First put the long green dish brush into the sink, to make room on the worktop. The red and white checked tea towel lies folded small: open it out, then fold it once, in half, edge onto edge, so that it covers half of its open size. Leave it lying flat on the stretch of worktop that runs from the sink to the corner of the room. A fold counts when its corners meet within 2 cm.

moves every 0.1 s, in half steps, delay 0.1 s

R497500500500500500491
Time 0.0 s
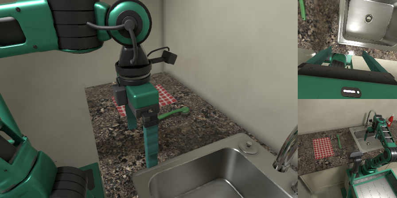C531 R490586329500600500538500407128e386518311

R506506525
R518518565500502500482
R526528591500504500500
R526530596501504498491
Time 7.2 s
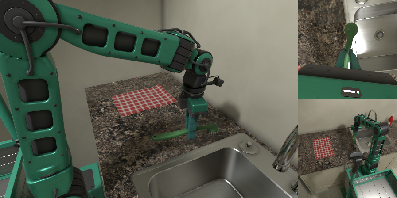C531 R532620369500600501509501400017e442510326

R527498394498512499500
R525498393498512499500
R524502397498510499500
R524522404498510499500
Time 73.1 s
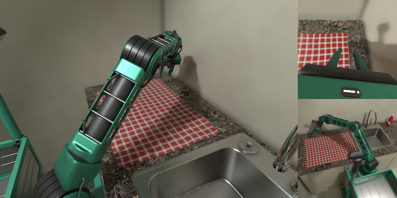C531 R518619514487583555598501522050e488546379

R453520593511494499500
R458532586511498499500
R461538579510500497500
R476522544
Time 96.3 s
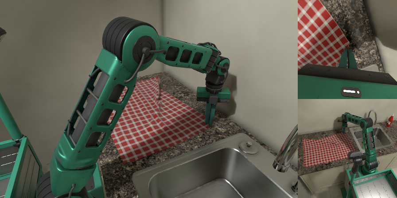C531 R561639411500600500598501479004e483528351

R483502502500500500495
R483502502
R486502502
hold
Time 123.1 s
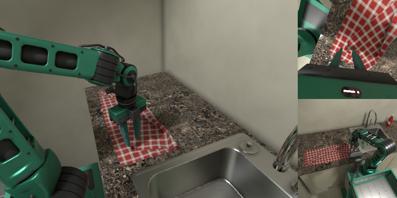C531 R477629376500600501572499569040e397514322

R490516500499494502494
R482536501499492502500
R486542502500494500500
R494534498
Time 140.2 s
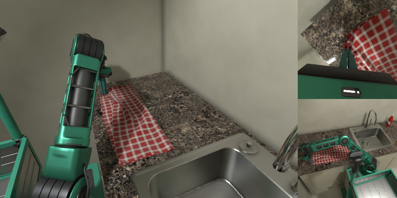C531 R422638493499600501594501466004e438546403

R486496505500500500540
R481494505500498500540
R478488506500500500536
R481480505
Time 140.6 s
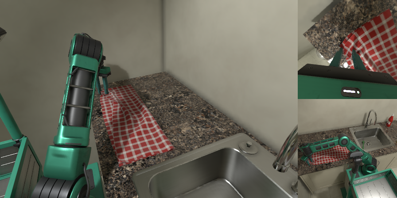C531 R420638494499600500594501466044e436546403

R485466503
R494456501
R496450499500498497500
R498454499
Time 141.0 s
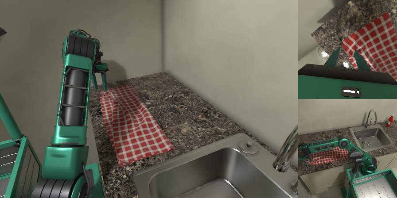C531 R417631495499600501594501466060e430545403

R496470499
hold
hold
hold
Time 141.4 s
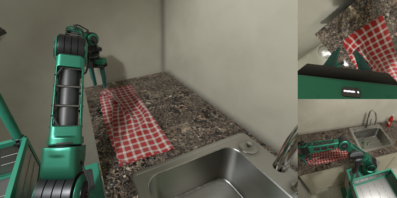C531 R417625495500600500594500466060e425544402

hold
hold
R496504502499486502500
R496512505499470504497
R498514506499464504500
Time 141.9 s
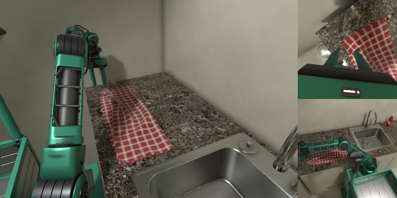C531 R417626495499600500596501473060e425545402

R498514506501464506500
R496514505501466506500
R496512505501466506496
R494514505499466504500
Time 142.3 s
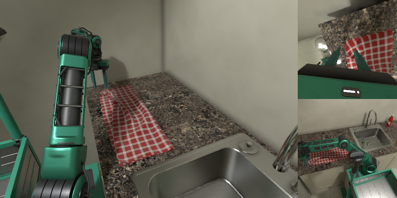C531 R417630497495600499600505501053e428545402

R498514506499466504500
R496514505501464506500
R499514504501466506497
R496514505501468506500
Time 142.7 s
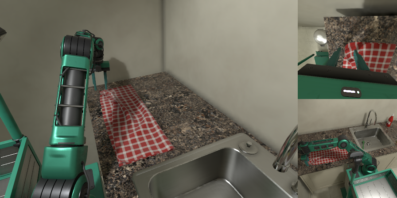C531 R417633498492600497596509527050e430546403

R496514505500470503500
R496518502500482503500
R496520499
R500514500
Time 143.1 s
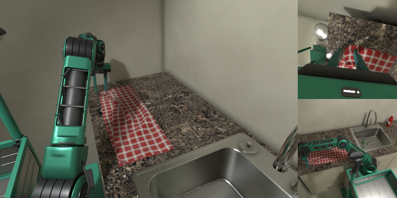C531 R416637499490599495589511543050e431547405

hold
hold
hold
hold
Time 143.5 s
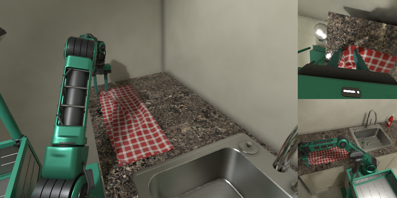C531 R416638499490599495589511543050e432547405

hold
R498502499500500500489
R500504500500500500478
R503504502
R508504503498500499468
R508504503
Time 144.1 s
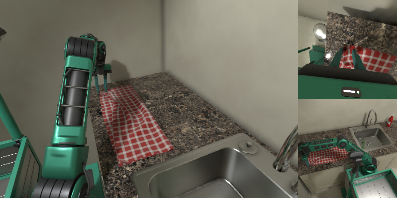C531 R417638499490599496589511544023e432547405

R508502503500500500491
R511502506
R509502505500500500495
R509502505
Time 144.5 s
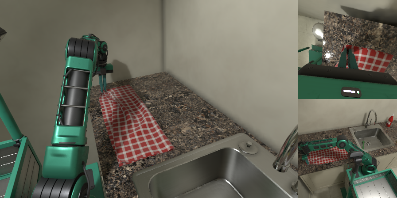C531 R419638500491599495589511544002e432548406

R509502505
R508502503
R506504502
hold
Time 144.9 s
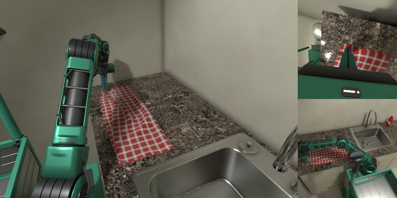C531 R421638501490599496589511544002e432549406

hold
hold
R504472501502504494500e494508508
R510442500504510488500
R510426500505512486500
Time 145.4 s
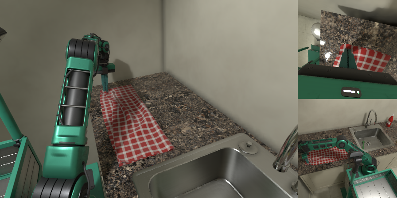C531 R423636502492600496590509543002e431549406

R512426501504510488500
R510426503503510492500
R508436506501514496500
R495472509498516499500
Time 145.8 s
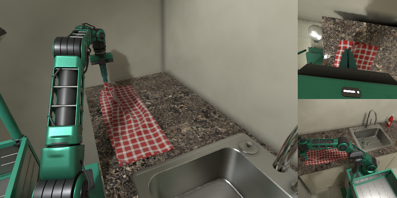C531 R425620502499600500593500536002e423546403

R481514511500514500500
R475540509500512500500
R474546508500510500500
R477550507500508500500
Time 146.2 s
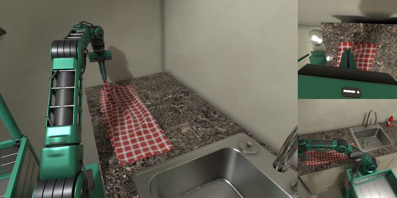C531 R423620504500600500597500525002e420549406

R482544504
R486542502500502500500
R490542500500502500500
R494526498
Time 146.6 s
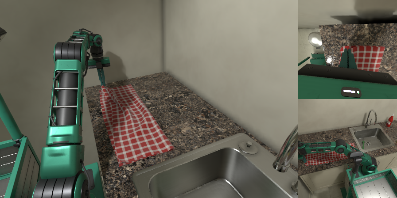C531 R419631506500600500598500522002e421552408

hold
hold
hold
R499506502
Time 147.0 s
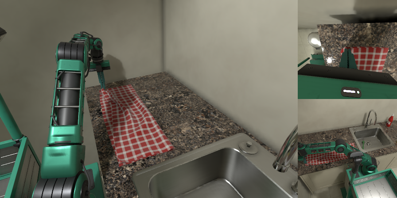C531 R419634505500600500598500521002e422552408

R499512502500500500524
R499510502e515520517
hold
hold
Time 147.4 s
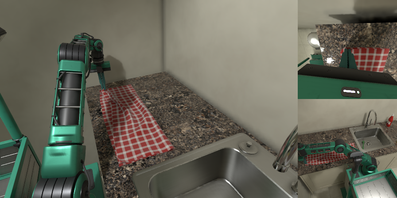C531 R419636506500600500598500521002e422553409

hold
hold
R495498496
R482492494
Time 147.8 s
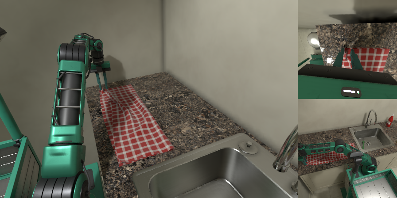C531 R419636506500600500598500521026e422553409

R466486491
R462492491
R465504490
R471516492
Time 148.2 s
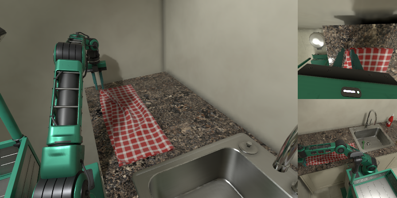C531 R413635504500600500598500521026e420552408

R475522493
R485516496
R494498498
R497464498
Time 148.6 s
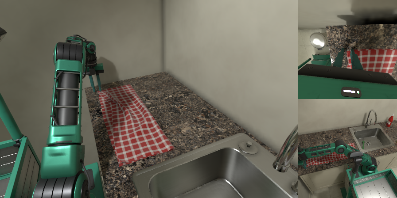C531 R409638503500600500598500521026e419552408

R499434494500500500505
R513430477501496498500
R532442456500492500513
R550460435500488500500
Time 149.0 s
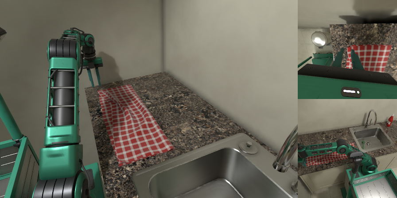C531 R411626500500600500597500523039e417548404

R559480424498486499509
R559488421498484499500e590450443
R560492420500484500500
R563496420500490500500
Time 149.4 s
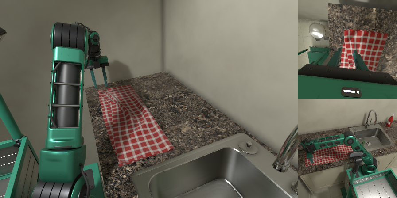C531 R424622484500600500594500534048e431534390

R559504421498494499500
R556516425
R552520429
R534514453499500502500
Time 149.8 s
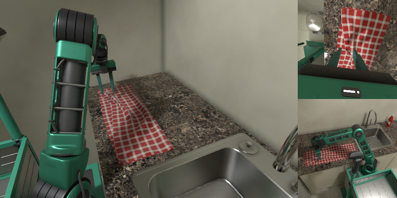C531 R437624467501600500593499538048e444524374

hold
hold
hold
hold
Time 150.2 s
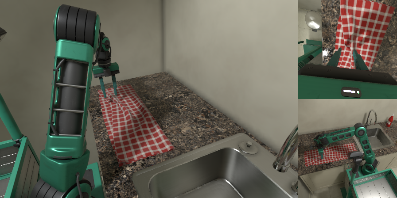C531 R440625463500600500593500538048e448522368

R520510498500500500505
R540520498500500500508
R545528497
R536530495
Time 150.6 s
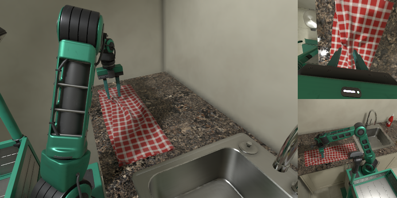C531 R446628463500600500593500538054e450522369

R525538497e540520521
R508542499
R501536498
R496522499500500500511
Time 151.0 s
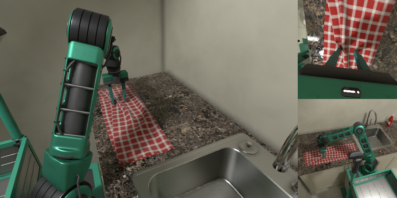C531 R450637462500600500593500538056e455525370

R497510500
R496504499500500500511
R492504497
R489504494
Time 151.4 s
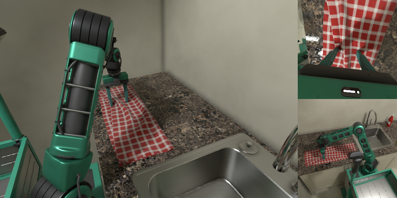C531 R450638462500600500593500538078e456525371

R485504493
R485504493
hold
hold
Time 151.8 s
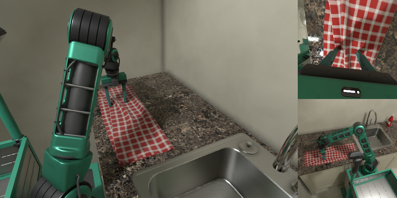C531 R448638462500600500593500538078e455525371

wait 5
R497504498500500500512
R495504496
hold
hold
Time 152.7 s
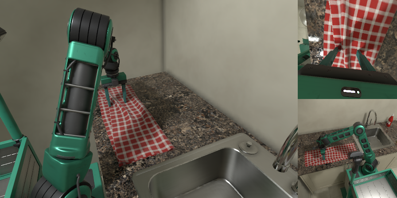C531 R448638461500600500593500538078e455525370

hold
hold
R494504498500500500513
R490504497
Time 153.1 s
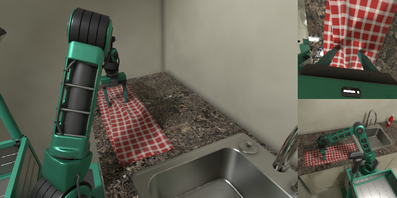C531 R448638461500600500593500538101e455525370

R486504495
R485504493
R488504493
hold
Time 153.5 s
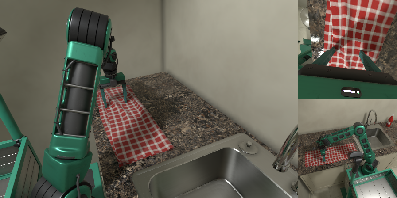C531 R445638461500600500593500538102e455524370

hold
hold
R497480498
R495454496498500499490
R491444485498500499491
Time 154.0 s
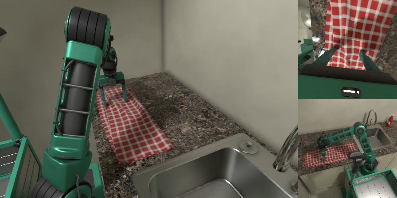C531 R445636460499600500593500538102e454524369

R488450473500500500470
R483464456
R477474444500500500460
R477482439500500500476
